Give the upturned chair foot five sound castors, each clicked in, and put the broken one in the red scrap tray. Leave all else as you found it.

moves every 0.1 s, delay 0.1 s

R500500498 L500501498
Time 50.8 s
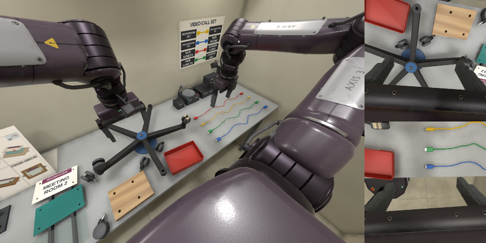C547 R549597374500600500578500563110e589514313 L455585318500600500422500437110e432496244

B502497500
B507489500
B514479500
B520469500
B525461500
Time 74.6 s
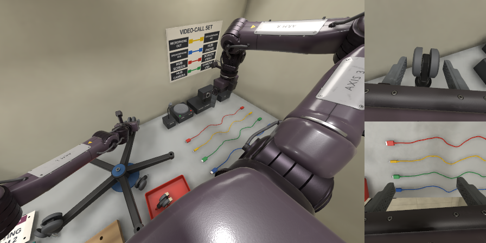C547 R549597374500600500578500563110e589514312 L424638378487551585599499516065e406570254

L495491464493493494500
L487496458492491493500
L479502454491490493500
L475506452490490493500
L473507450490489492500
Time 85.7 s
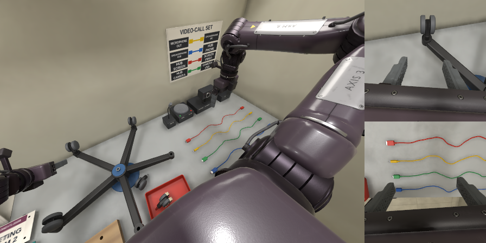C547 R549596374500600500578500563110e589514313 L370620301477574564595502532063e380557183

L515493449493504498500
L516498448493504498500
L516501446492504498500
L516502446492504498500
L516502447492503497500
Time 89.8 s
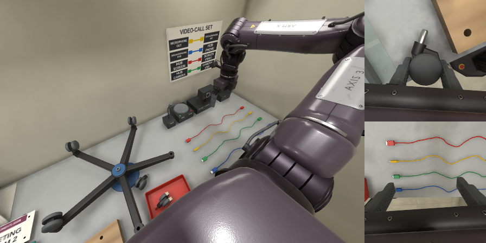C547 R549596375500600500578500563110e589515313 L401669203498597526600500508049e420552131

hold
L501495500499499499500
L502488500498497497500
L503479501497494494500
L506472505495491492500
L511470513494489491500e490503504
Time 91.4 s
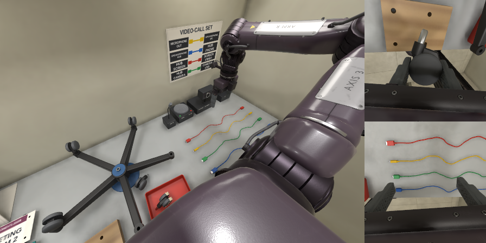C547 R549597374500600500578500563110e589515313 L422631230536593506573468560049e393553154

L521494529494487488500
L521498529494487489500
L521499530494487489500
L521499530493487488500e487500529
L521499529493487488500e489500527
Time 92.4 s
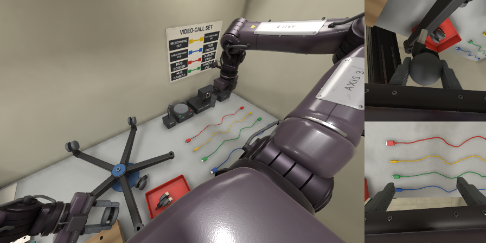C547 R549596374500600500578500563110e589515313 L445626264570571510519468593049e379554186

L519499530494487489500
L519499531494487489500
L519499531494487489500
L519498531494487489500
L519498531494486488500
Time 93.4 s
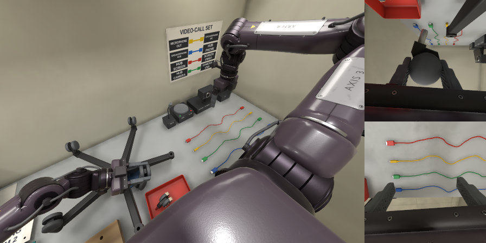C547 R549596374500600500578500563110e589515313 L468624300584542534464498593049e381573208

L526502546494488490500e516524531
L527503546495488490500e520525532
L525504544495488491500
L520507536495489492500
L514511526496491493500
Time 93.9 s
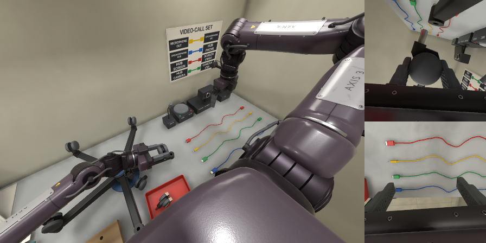C547 R549597374500600500578500563110e589515313 L482625325583530548446517582049e391586225

L507512514497494495500
L501511503498496498500
L499507499
hold
hold
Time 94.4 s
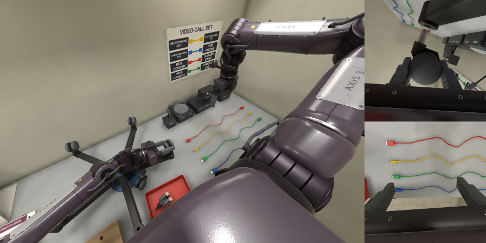C547 R549597374500600500578500563110e589515313 L486630333580527554440526575049e397592229

L499501498
L497501498501500500500
L496502498501500499500
L497504498
L499506499
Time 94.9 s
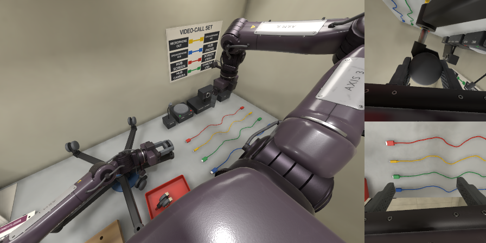C547 R549597374500600500578500563110e589515313 L485631332580526555440526575049e397593228

L500506499
L500506498
L499508498
L498508499
L498506499
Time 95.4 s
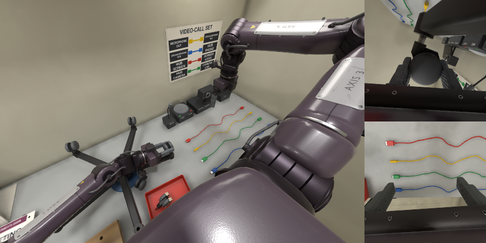C547 R549597374500600500578500563110e589515313 L486634332580525555440526576049e398594228

L499506498
L499506498
L498506499
L498506499
L499508498
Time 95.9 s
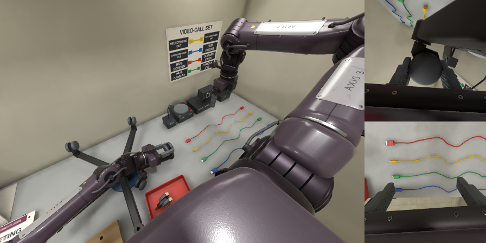C547 R549597374500600500578500563110e589515313 L486637333580525555440527576049e399595229

L498510499
L498512499
L498515499
L500501500500500500500
L499501499499500501500
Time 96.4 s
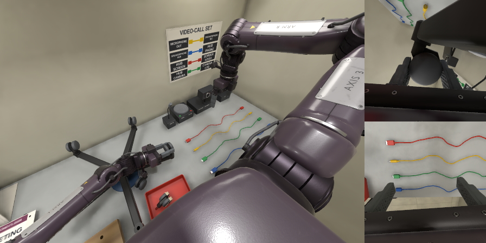C547 R549597375500600500578500563110e589515314 L486637333580524555440526576049e399596230

hold
hold
hold
hold
L498501499499500501514
L498501499499500502513
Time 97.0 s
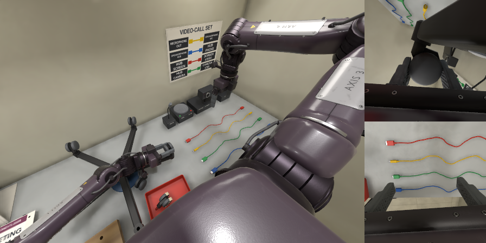C547 R549597374500600500578500563110e589515313 L486637333580524555440526576049e399596228

hold
hold
hold
L499501498
hold
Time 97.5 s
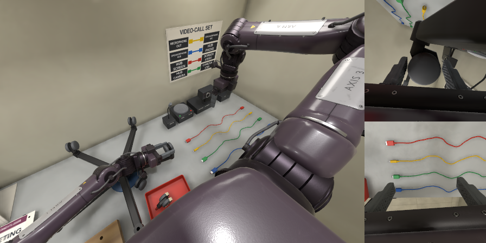C547 R549597374500600500578500563110e589515313 L485637333580525555440526576062e399595228

L497499496499500501500
L491498493498499503500
L483497488496498506500
L477496483493498508503
L476498481492498510500
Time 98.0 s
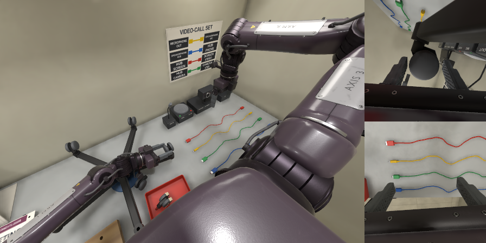C547 R549597374500600500578500563110e589515313 L481636330577532555437526574062e395593225

L479502481491498511500e485479492
L483505481489497512500e488479496
L484506482489497513500e491482499
L484507482489497513500e492482502
L484508481489497513500
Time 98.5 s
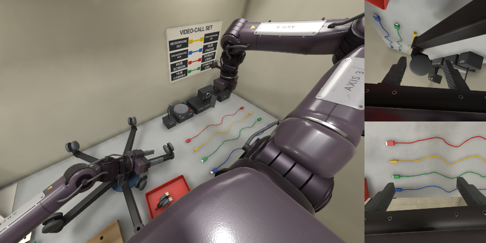C547 R549597374500600500578500563110e589515313 L470637320565557551428524565065e388582221

L484507481489497514500
L484506481488497514500
L484507481488496513500
L484507481489496513500
L484506481489497514500
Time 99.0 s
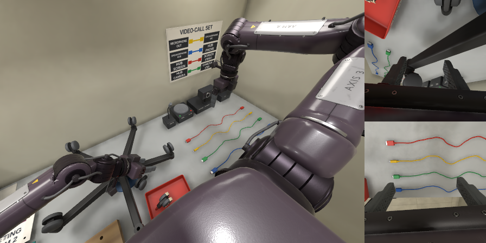C547 R549597374500600500578500563110e589515313 L461640310544581539419517555065e385573224

L484505480489497514500
L484506480488497513500
L484506480488497513500
L484507483489497513500e507486520
L487509485491497512500e509485521
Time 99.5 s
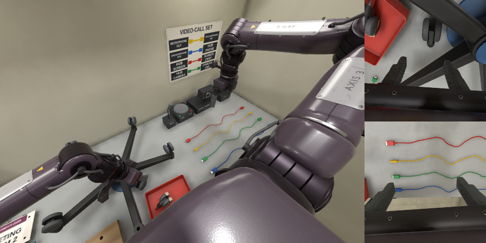C547 R549597374500600500578500563110e589515313 L452643301521595524413508548065e387567232

L492510490493498509500e508487518
L496510495496499505500e507493513
L499507498498499502500e504497507
L500503499e501497503
hold
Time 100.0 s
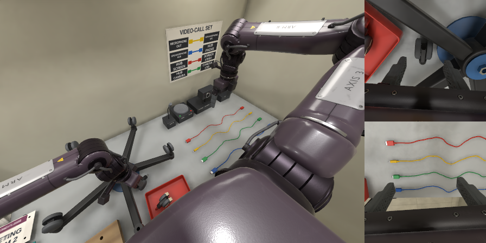C547 R549597374500600500578500563110e589515313 L447648296505599512410499544065e391562240

hold
L503514500501500499500
L505529502501500498500
L505535503
L503533503
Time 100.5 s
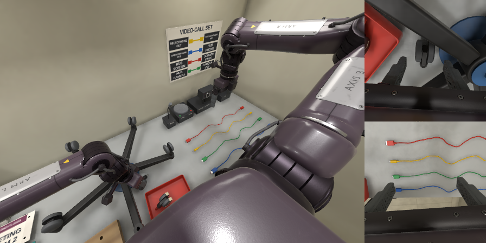C547 R549596374500600500578500563110e589515313 L448654296506599512410500544065e392565241

L502526502
L501518501501500500460
L501511500501500500460
L501506499500500500460
hold
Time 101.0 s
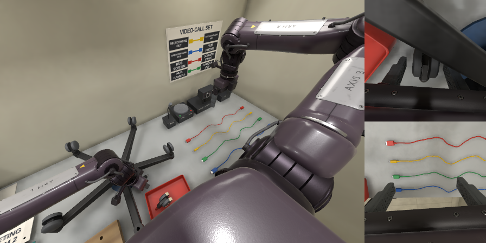C547 R549596374500600500578500563110e589515313 L449666298506599513410500544065e394572242

L500501499500500500460
L500500499500500500460
L500500499500500500490
L500500499500500500490
L500500499500500500490
hold
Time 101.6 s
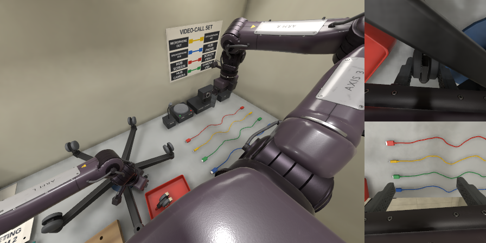C547 R549596374500600500578500563110e589515313 L449667298506599512410500544040e395572242

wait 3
L499495498499499500500
L499488498496498501500
L500479496493498502500e506485513
L500471493490497503500e509474519
L501463488487496504500e511460522
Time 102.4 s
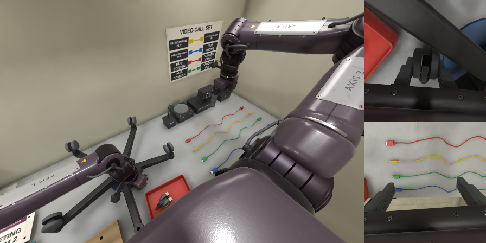C547 R549596374500600500578500563110e589515313 L449661297504600506409501542040e396569245

L503458483486495504500e514450523
L503455479485495504500e516446518
L503455476484495504500e519448514
L504459474484494504500e522454511
L505465471484494505500e520461507
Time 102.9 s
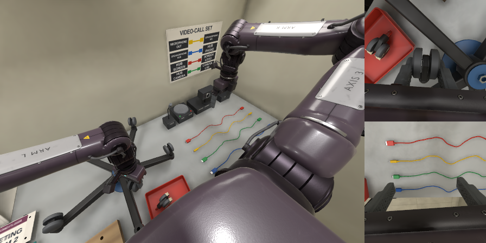C547 R549597374500600500578500563110e589515313 L450639288498598481406504533040e403544255

L507478465484495505500e520470507
L509490459483495504500e519479507
L509497457484494504500e519485507
L510499457484494504500e517488506
L510500455485495504500e516489505
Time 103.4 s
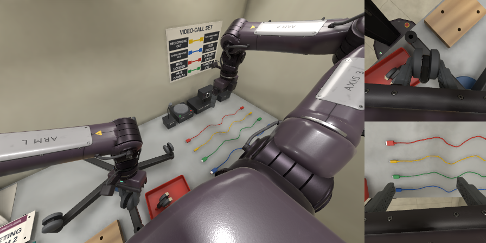C547 R549597374500600500578500563110e589515313 L454628269493587452402503521040e414528258

L510501455487496503500e514490504
L509506462489496503500e508499505
L507511472491496502500
L504512485494498501500
L500510495497499501500
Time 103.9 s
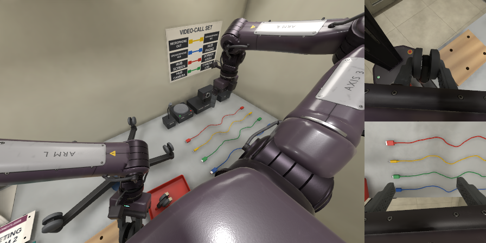C547 R549597374500600500578500563110e589515313 L459629250492574433401501513040e419527262

L500506498
hold
L500501499500500500500
hold
hold
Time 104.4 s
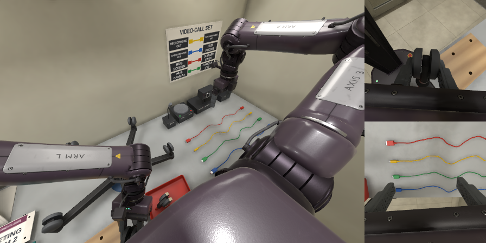C547 R549597374500600500578500563110e589515313 L460632248492571430401500511040e421530263

hold
L500502498
L501503498499500500500
L501505499
L500506499
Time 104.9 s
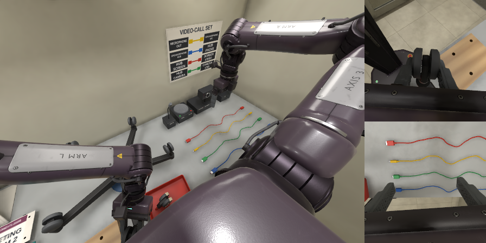C547 R549597374500600500578500563110e589515313 L460633247492570429401500511040e421531263

L500506499
L500506499
L500506498
L500506498
L499506499
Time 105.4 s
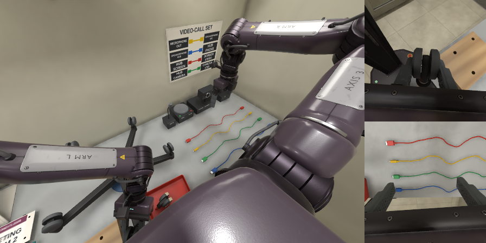C547 R549597374500600500578500563110e589515313 L460636247492570429401500511040e422533264

L499507499
L500507498
L500506498
L500506499
L500507499
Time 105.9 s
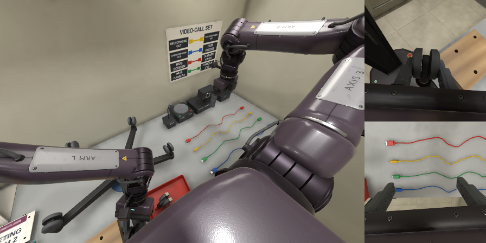C547 R549597374500600500578500563110e589515313 L460639247492570429401500511040e422535265

L500508498
L500501499
hold
hold
hold
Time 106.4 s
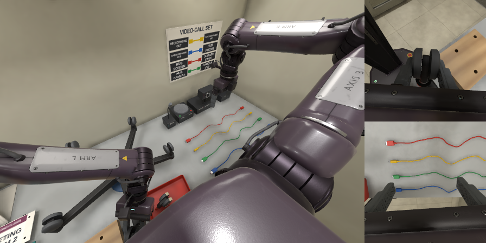C547 R549597374500600500578500563110e589515313 L460639248492570429401500511040e422536265

hold
hold
L500500498
L500499498
hold
hold
L500501498
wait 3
L500501499
hold
hold
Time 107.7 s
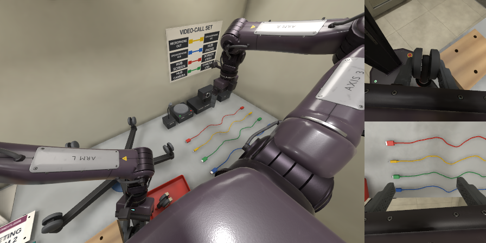C547 R549597374500600500578500563110e589515313 L460639248492570429401500511040e422536265

hold
L500501499500500500525
hold
hold
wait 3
L500501498500500500540
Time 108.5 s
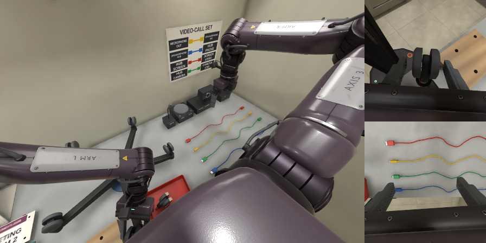C547 R549597374500600500578500563110e589515313 L460639248492570429401500511065e422536265

L500498500500500500540
L500493504500500500532
L501487511
L502482516
L501476516
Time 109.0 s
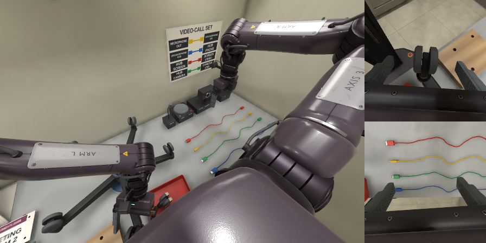C547 R549597374500600500578500563110e589515313 L460635251492570429401500511110e423533265

L501469512e509473494
L500462506e511463489
L500457500e508461484
L500462498e507467484
L500473498e509473487
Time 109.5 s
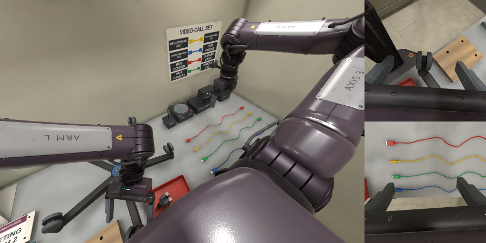C547 R549597374500600500578500563110e589515313 L461614256492571430401500511110e427517260

L500486499e509483492
L500496498
L500500498
hold
hold
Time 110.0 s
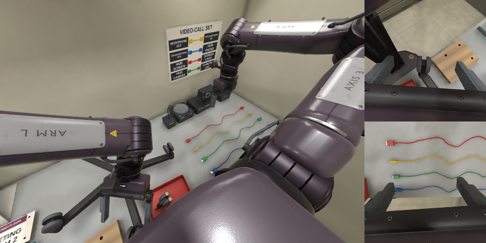C547 R549597374500600500578500563110e589515313 L461609256492570429401500511110e430510256

hold
hold
hold
hold
hold
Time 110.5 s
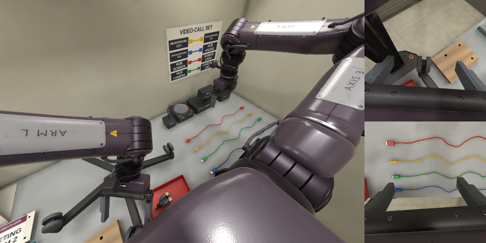C547 R549597374500600500578500563110e589515313 L461609256492570429401500511110e430510256

done
